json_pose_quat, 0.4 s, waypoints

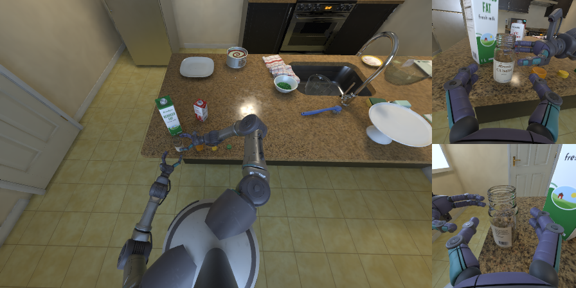R 414 -175 976, 61 78 -11, 79 -61 2, 66, tips 0 -39 96, 8 38 97, -8 38 97. L 389 -105 969, 56 -83 -4, -83 -56 0, 66, tips 0 39 96, 8 -38 97, -8 -39 97. Camera 29 -46 1603, 36 -34 -87, -69 -72 0
{"right": {"position": [0.414, -0.175, 0.976], "rotation": [0.288, -0.667, -0.332, -0.602], "gripper": 0.066, "thumb": [0.000, -0.039, 0.096], "index": [0.008, 0.038, 0.097], "middle": [-0.008, 0.038, 0.097]}, "left": {"position": [0.389, -0.105, 0.969], "rotation": [0.323, 0.636, -0.337, 0.614], "gripper": 0.066, "thumb": [0.000, 0.039, 0.096], "index": [0.008, -0.038, 0.097], "middle": [-0.008, -0.039, 0.097]}}

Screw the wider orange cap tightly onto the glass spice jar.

{"right": {"position": [0.386, -0.210, 0.983], "rotation": [0.234, -0.703, -0.392, -0.545]}, "left": {"thumb": [0.000, 0.039, 0.095]}}
